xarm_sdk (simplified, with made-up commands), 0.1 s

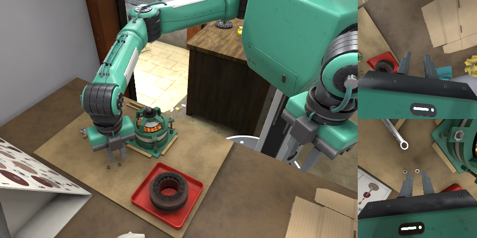R 695 37 872, -1 0 -100, -100 2 1, 21. L 406 352 1061, -1 0 -100, 0 100 0, 30. Base. Camera 754 502 1446, -35 -63 -69, -89 46 2
right.set_servo_cartesian([695.2, 36.9, 872.5, 179.7, -0.1, -90.9])
right.set_gripper_position(161)
left.set_servo_cartesian([405.8, 351.7, 1061.2, 180.0, -0.5, -180.0])
left.set_gripper_position(230)
base.move(0.0, 0.0, 0.0)

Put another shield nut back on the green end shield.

right.set_servo_cartesian([695.5, 36.7, 867.5, 179.8, -0.1, -91.1])
left.set_servo_cartesian([405.8, 352.1, 1061.2, 180.0, -0.4, -179.9])
base.move(0.1, 0.0, 0.0)
